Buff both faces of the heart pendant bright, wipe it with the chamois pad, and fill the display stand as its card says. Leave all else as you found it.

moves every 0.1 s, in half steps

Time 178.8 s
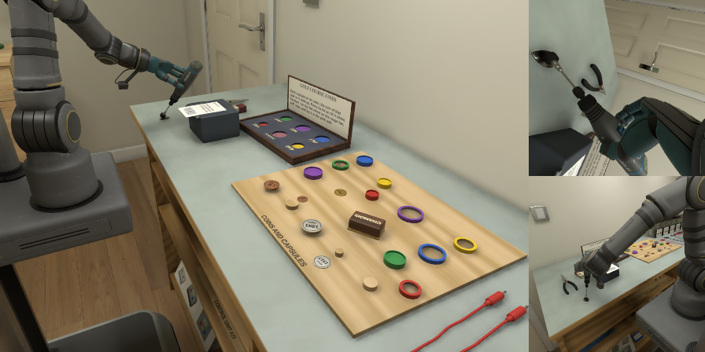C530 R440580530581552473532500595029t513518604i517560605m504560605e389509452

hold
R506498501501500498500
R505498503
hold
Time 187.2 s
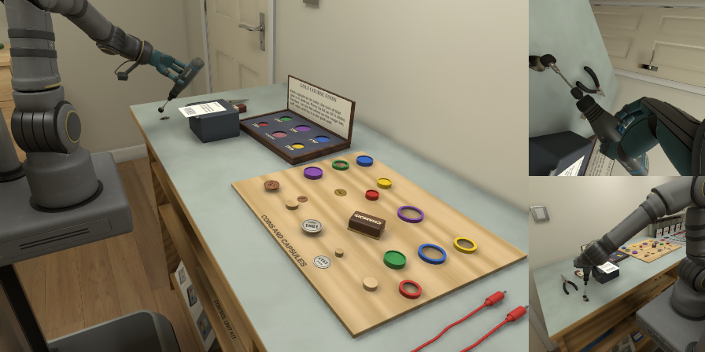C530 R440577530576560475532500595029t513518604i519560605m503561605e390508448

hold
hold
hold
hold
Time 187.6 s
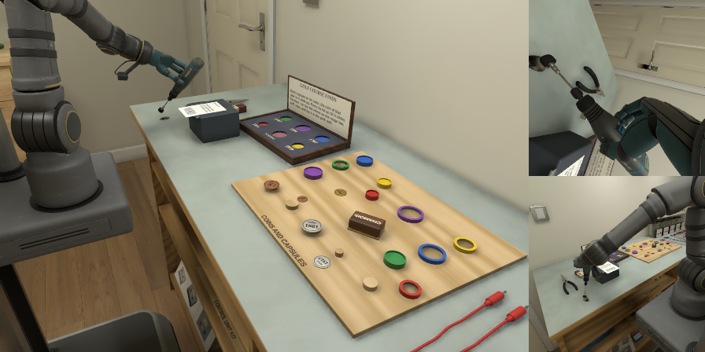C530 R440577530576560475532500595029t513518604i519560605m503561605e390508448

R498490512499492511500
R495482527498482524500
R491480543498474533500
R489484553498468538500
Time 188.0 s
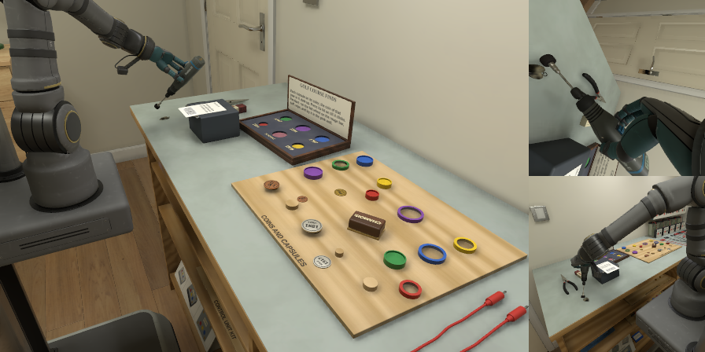C530 R439576533573565478527503596029t513518604i519560605m503561605e390508447

R486494563499466540500
R486504572499466540500
R485512578499466540500
R482520584500466538500
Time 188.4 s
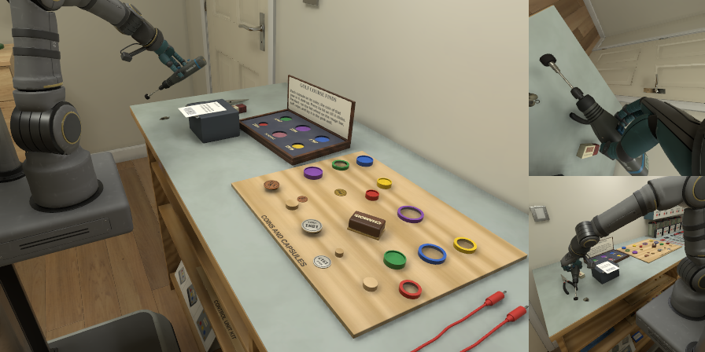C530 R436576543560579489508508599029t513518604i519560605m503561605e392509451

R484528584499466540500
R482536584500466541500
R484548580499468540500
R485558574499468540500
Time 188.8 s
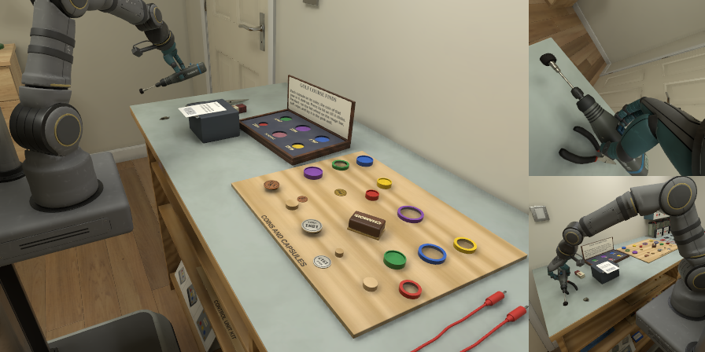C530 R433581557543590497488509599029t513518604i519560605m503561605e399514462

R487568566499466540500
R491576554498466542500
R494576540500468538500
R496572528499472536500
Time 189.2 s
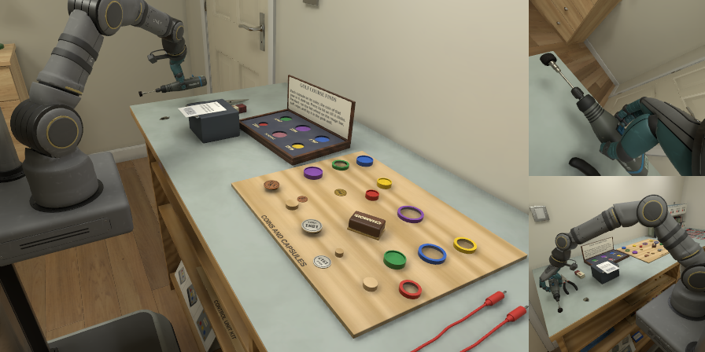C530 R430592568522597501469506595029t513518604i519560605m503561605e412524471

R499560515499480527500
R501546507501486519500
R502532501501492510500
R501522498t503525492i498484495
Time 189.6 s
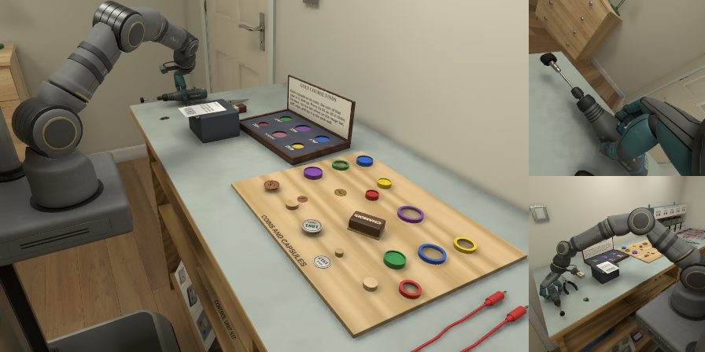C530 R429602571508600503458501591029t513518604i519560605m503561605e420532475

R499516497
R499512497
hold
Rt502526491i500483495m501490496
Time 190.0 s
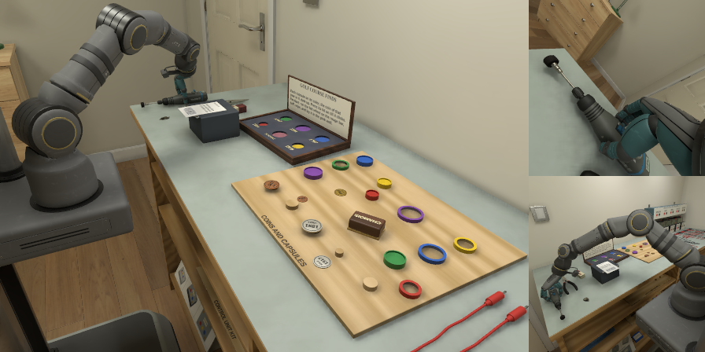C530 R429605571506600503457500590029t514518604i517560605m503560605e420533475

hold
Rt502527491
Rm500490497
Rt502528491i499482495
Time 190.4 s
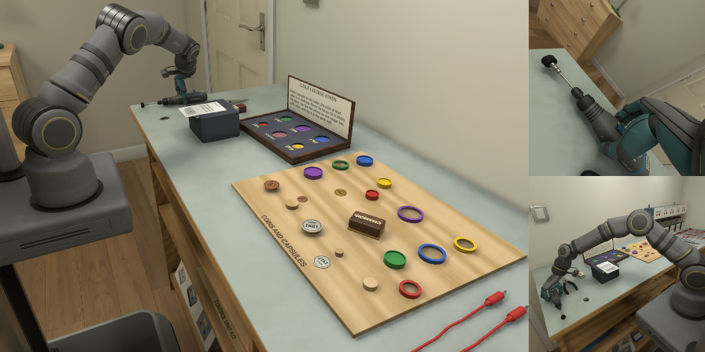C530 R429605571506600503457500590029t514518604i518560605m504560605e420533475

hold
R501500498t501517495i499489497m500494498
Rt500503500i500498500m500499500
Rt500499500i500501500m500501500
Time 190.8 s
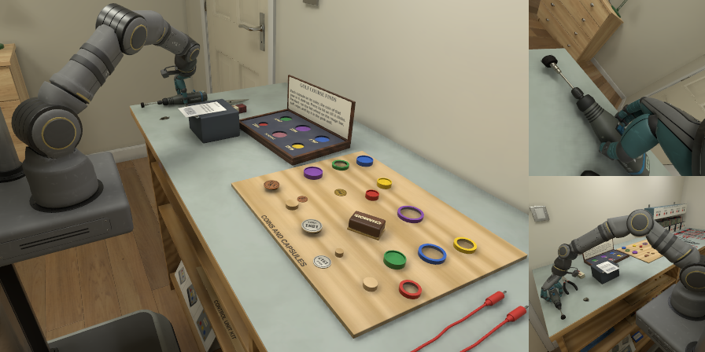C530 R429605571506600503457500590030t513518604i518560605m503560605e420533475

Rt500499500i500502500m500502500
Rt500499500i500502500m500502500
Rt500498500i500502500m500503500
Rt500495500i500504500m500504500
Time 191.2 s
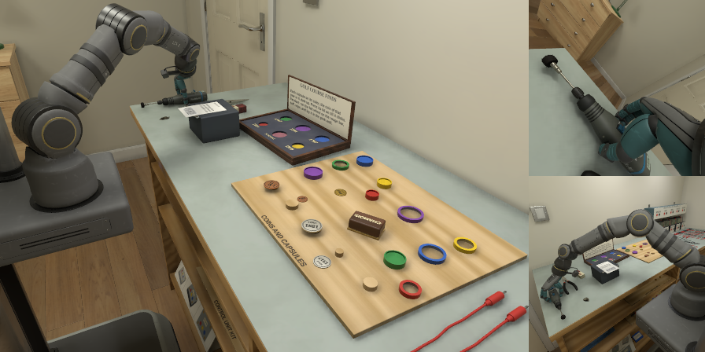C530 R429605571506600503457500590035t513515605i518563605m503563605e420533475

Rt500497500
Rm500501500
hold
R501494498
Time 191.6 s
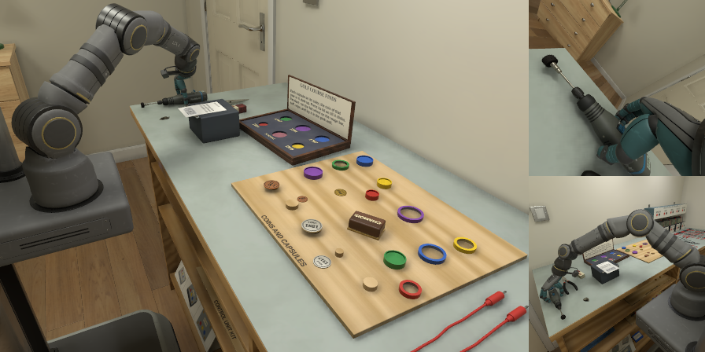C530 R429605571506600503457500590041t513512605i518566605m503566605e420533475

R501484498
R501466498
R501442498
R501432498m500501500
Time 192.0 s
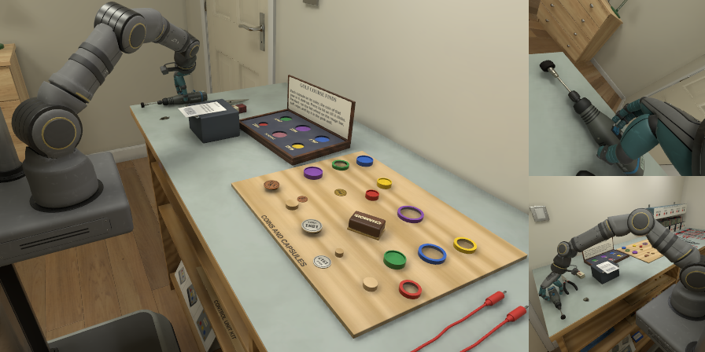C530 R429601571507600503457500590041t513512605i518566605m503566605e420532475

R501446498
hold
hold
hold
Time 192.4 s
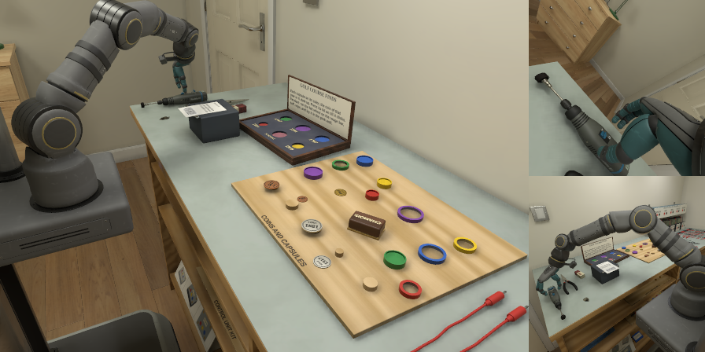C530 R429595571507600503457500590041t513512604i518566605m503566605e418530474

hold
hold
hold
Rt499497501i499505501m500494498
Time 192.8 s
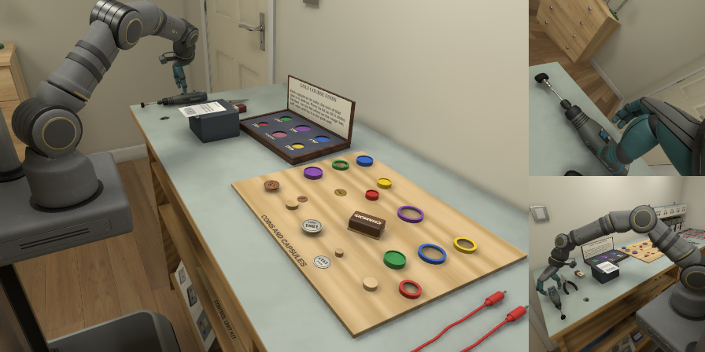C530 R429595571507600503457500590042t513512604i518566605m503567605e418530474

Rt499490501i497513501m501479487
Rt500482500i496518500m501472470
Rt500481498i496517498m501478464
Ri497511497m501490472
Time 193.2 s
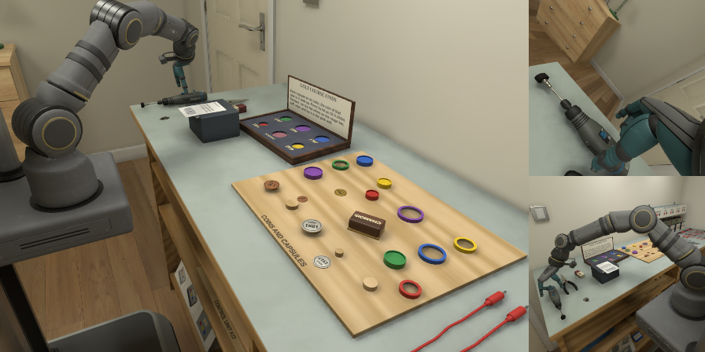C530 R429595571507600503457500590050t513499605i515581606m504542584e419530474

Rm501497488
Rm501499495
Rm500500497
hold
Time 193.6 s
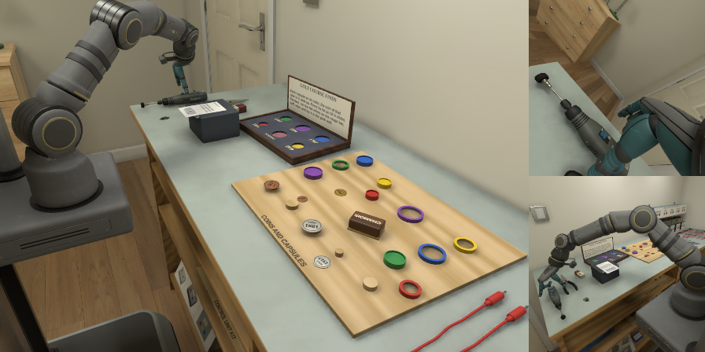C530 R429595571507600503457500590059t512490603i513587605m505536564e419530474

hold
R503490499499514502500
R506484501496530503500
R508480502495544504500
